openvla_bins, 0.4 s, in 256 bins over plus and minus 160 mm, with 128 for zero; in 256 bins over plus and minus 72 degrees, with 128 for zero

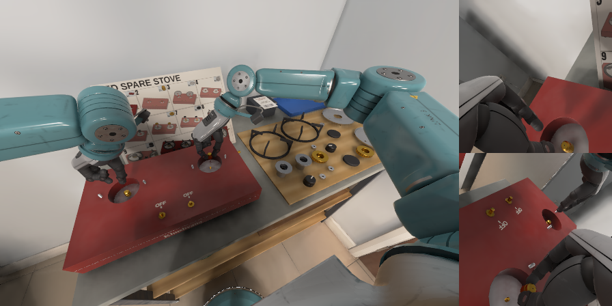R -61 4 468, 0 70 71, -93 27 -27, 3, tips 15 34 124, 16 58 125, 7 45 63. L -292 68 389, 0 70 72, 100 1 -1, 9, tips 15 -30 124, 15 -63 126, 6 -44 74. Base. Head -23 46. Camera 1273, 0 -70 -72

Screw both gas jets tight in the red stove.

127 129 128 128 128 127 0 128 128 128 128 128 128 128 128 128 128 128 128 128 128 128 25 128 128 128 128 128 128 128 128 128 128 128 128 128 128
